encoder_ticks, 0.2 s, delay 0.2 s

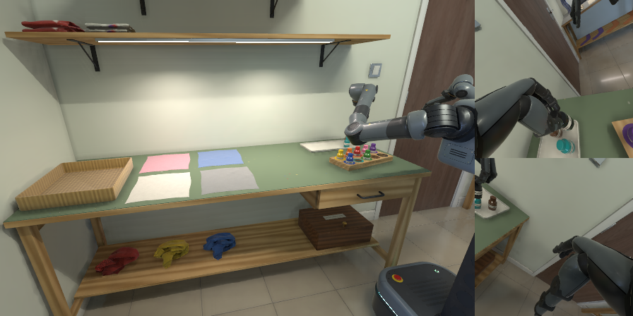R joints 29 61 -8 133 55 -100 48, 521 -250 205, 0 0 -100, 100 0 0, 96, tips 17 -13 122, 29 106 123, 6 107 125, -18 107 121. L joints 56 37 -26 93 71 -84 -9, 645 83 175, 1 -1 -100, -53 85 -2, 13, tips 16 -31 123, 25 -59 124, 6 -62 124, -14 -42 57. Torso joints 531. Base. Camera -601 1061 489, 92 -16 -36, -17 -98 -2
2381,2744,1960,3562,2678,914,2596,96,17,-13,122,29,106,123,6,107,125,-18,107,121,2688,2472,1749,3109,2854,1088,1941,13,16,-31,123,25,-59,124,6,-62,124,-14,-42,57,531,0,0,2048

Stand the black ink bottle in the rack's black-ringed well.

2381,2745,1960,3563,2677,914,2596,96,17,-13,122,29,106,124,6,107,125,-18,107,121,2576,2526,1802,3340,2922,1031,1971,0,18,-47,118,24,-52,122,6,-53,121,-13,-42,57,531,0,0,2048
